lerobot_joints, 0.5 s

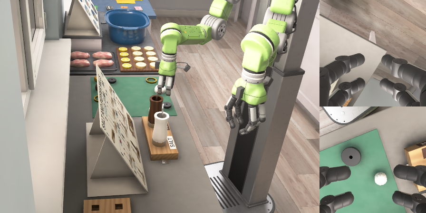R joints -28 -19 36 87 133 130 102, 378 -40 103, 0 1 -100, 52 85 1, 48, tips 18 -32 130, 18 32 130, -18 32 130, -18 -32 131. L joints 45 -10 79 48 109 160 -11, 384 502 287, -1 0 -100, -26 97 0, 21, tips 18 18 147, 18 -18 147, -18 -18 146, -18 18 147. Torso joints 821. Base. Camera 994 1253 887, -36 -78 -51, -92 37 8
{"right_j1.pos": -27.6, "right_j2.pos": -18.9, "right_j3.pos": 35.8, "right_j4.pos": 86.9, "right_j5.pos": 133.4, "right_j6.pos": 129.9, "right_j7.pos": 102.3, "right_grip.pos": 38, "right_thumb_x.pos": 18.5, "right_thumb_y.pos": -32.2, "right_thumb_z.pos": 130.2, "right_index_x.pos": 18.4, "right_index_y.pos": 31.8, "right_index_z.pos": 130.4, "right_middle_x.pos": -18.4, "right_middle_y.pos": 31.9, "right_middle_z.pos": 130.5, "right_ring_x.pos": -18.4, "right_ring_y.pos": -32.1, "right_ring_z.pos": 130.9, "left_j1.pos": 45.0, "left_j2.pos": -10.0, "left_j3.pos": 78.5, "left_j4.pos": 48.4, "left_j5.pos": 108.9, "left_j6.pos": 160.3, "left_j7.pos": -10.8, "left_grip.pos": 17, "left_thumb_x.pos": 18.3, "left_thumb_y.pos": 18.5, "left_thumb_z.pos": 146.6, "left_index_x.pos": 18.4, "left_index_y.pos": -18.4, "left_index_z.pos": 146.9, "left_middle_x.pos": -18.4, "left_middle_y.pos": -17.9, "left_middle_z.pos": 146.4, "left_ring_x.pos": -18.4, "left_ring_y.pos": 18.1, "left_ring_z.pos": 146.6, "t1.pos": 820.9, "forward.pos": 0.0, "left.pos": 0.0, "turn_left.pos": 0.0}

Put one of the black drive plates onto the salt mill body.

{"right_j1.pos": -24.1, "right_j2.pos": -22.9, "right_j3.pos": 28.3, "right_j4.pos": 89.7, "right_j5.pos": 141.2, "right_j6.pos": 116.9, "right_j7.pos": 106.1, "right_grip.pos": 38, "right_thumb_x.pos": 18.5, "right_thumb_y.pos": -32.1, "right_thumb_z.pos": 130.2, "right_index_x.pos": 18.4, "right_index_y.pos": 31.5, "right_index_z.pos": 130.3, "right_middle_x.pos": -18.4, "right_middle_y.pos": 31.7, "right_middle_z.pos": 130.4, "right_ring_x.pos": -18.4, "right_ring_y.pos": -32.5, "right_ring_z.pos": 130.8, "left_j1.pos": 44.9, "left_j2.pos": -9.8, "left_j3.pos": 78.4, "left_j4.pos": 48.4, "left_j5.pos": 109.0, "left_j6.pos": 160.2, "left_j7.pos": -10.7, "left_grip.pos": 17, "left_thumb_x.pos": 18.3, "left_thumb_y.pos": 18.3, "left_thumb_z.pos": 146.6, "left_index_x.pos": 18.4, "left_index_y.pos": -18.8, "left_index_z.pos": 146.2, "left_middle_x.pos": -18.4, "left_middle_y.pos": -17.3, "left_middle_z.pos": 146.4, "left_ring_x.pos": -18.4, "left_ring_y.pos": 17.9, "left_ring_z.pos": 146.6, "t1.pos": 820.9, "forward.pos": 0.0, "left.pos": -0.1, "turn_left.pos": 0.0}
